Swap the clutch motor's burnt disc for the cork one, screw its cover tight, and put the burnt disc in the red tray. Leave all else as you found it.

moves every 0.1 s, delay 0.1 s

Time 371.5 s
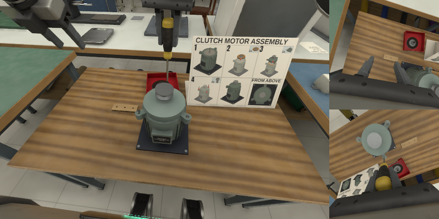C551 R503543343500600500400500509029e557503298 L433546349503591540600500491056e381519280 E506551

R499505500500465500500
R500509500
R501507500500498500500
hold
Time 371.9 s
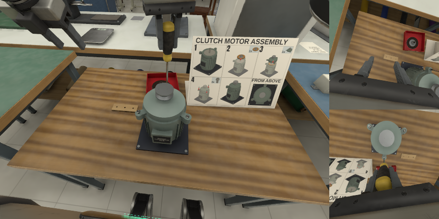C551 R503545343500600500402500478029e558505299 L433546349503591540600500491056e381519280 E506551

hold
R500503500500523499500
R500503500500547499500
R501503500500556500500
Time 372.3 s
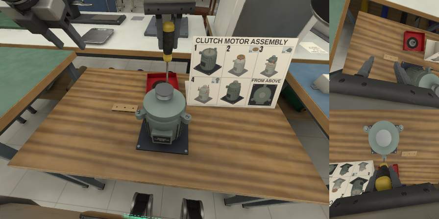C551 R503545343500600500401500511029e558505298 L433546349503591540600500491056e381519280 E506551

R501503500500557500500
R501503500499557500500
R500503500499557499500
R500503500500557499500e499493497
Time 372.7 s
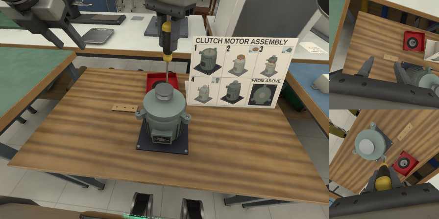C551 R503545343499600500433500574029e558504298 L433546349503591540600500491056e381519280 E506551

R500503499500557499500
R500503500500557500500
R500503500500557500500
R500503500500558500500
